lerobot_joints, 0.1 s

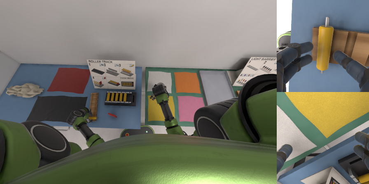R joints -7 -17 112 -28 -64 -123, 427 -212 927, 10 10 -99, -75 67 -1, 99, tips 0 -59 145, 12 58 147, -12 57 146. L joints 40 -19 102 26 -61 128, 315 381 848, -12 1 -99, 99 -7 -12, 32, tips 0 25 145, 12 -24 146, -12 -24 146. Torso joints 781. Base. Head -9 66. Camera 91 -9 1764, 40 -6 -91, -15 -99 0
{"right_j1.pos": -7.1, "right_j2.pos": -16.7, "right_j3.pos": 112.0, "right_j4.pos": -27.8, "right_j5.pos": -63.9, "right_j6.pos": -122.9, "right_grip.pos": 79, "right_thumb_x.pos": 0.0, "right_thumb_y.pos": -58.9, "right_thumb_z.pos": 145.4, "right_index_x.pos": 11.5, "right_index_y.pos": 57.5, "right_index_z.pos": 146.6, "right_middle_x.pos": -11.5, "right_middle_y.pos": 57.5, "right_middle_z.pos": 146.4, "left_j1.pos": 40.3, "left_j2.pos": -18.6, "left_j3.pos": 101.9, "left_j4.pos": 25.7, "left_j5.pos": -60.8, "left_j6.pos": 127.7, "left_grip.pos": 25, "left_thumb_x.pos": 0.0, "left_thumb_y.pos": 25.2, "left_thumb_z.pos": 145.4, "left_index_x.pos": 11.5, "left_index_y.pos": -23.5, "left_index_z.pos": 146.3, "left_middle_x.pos": -11.5, "left_middle_y.pos": -23.9, "left_middle_z.pos": 146.4, "t1.pos": 781.4, "forward.pos": 0.0, "left.pos": 0.0, "turn_left.pos": 0.0, "pan.pos": -8.6, "tilt.pos": 65.8}

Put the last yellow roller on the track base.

{"right_j1.pos": -7.1, "right_j2.pos": -16.7, "right_j3.pos": 112.0, "right_j4.pos": -27.8, "right_j5.pos": -63.9, "right_j6.pos": -122.9, "right_grip.pos": 79, "right_thumb_x.pos": 0.0, "right_thumb_y.pos": -59.1, "right_thumb_z.pos": 145.4, "right_index_x.pos": 11.5, "right_index_y.pos": 57.9, "right_index_z.pos": 146.6, "right_middle_x.pos": -11.5, "right_middle_y.pos": 57.8, "right_middle_z.pos": 146.4, "left_j1.pos": 40.4, "left_j2.pos": -18.1, "left_j3.pos": 98.9, "left_j4.pos": 26.3, "left_j5.pos": -58.6, "left_j6.pos": 126.3, "left_grip.pos": 25, "left_thumb_x.pos": 0.0, "left_thumb_y.pos": 24.5, "left_thumb_z.pos": 145.7, "left_index_x.pos": 11.5, "left_index_y.pos": -23.3, "left_index_z.pos": 146.2, "left_middle_x.pos": -11.5, "left_middle_y.pos": -23.3, "left_middle_z.pos": 146.3, "t1.pos": 781.4, "forward.pos": 0.0, "left.pos": 0.0, "turn_left.pos": 0.0, "pan.pos": -8.5, "tilt.pos": 65.8}
